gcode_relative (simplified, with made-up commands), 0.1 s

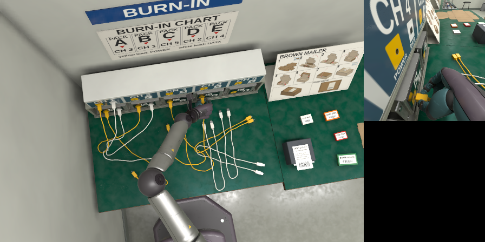R 731 -140 66, 60 -3 -80, -16 -98 -9, 2, tips 13 35 123, 16 60 125, 6 45 63, -10 43 56, -22 41 51. Base. Camera 363 34 1581, 18 -4 -98, -17 -99 0

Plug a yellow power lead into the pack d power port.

G91 G1 X0.5 Y0.1 Z0.1 A0.2 B-0.1 C-0.2 S0.5
